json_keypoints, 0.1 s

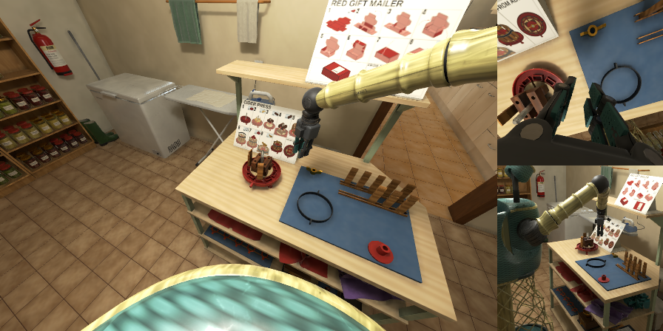R 772 12 223, 0 0 -100, -68 -73 0, 26. Base. Camera 128 28 712, 68 25 -69, 34 -94 0
{"arm": {"points": [771.5, 11.3, 343.0, 787.5, 28.6, 223.1, 755.8, -5.4, 222.9]}, "base": [0.0, 0.0, 0.000]}

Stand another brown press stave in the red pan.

{"arm": {"points": [771.5, -41.1, 339.9, 789.4, -26.5, 219.9, 753.5, -56.0, 219.9]}}
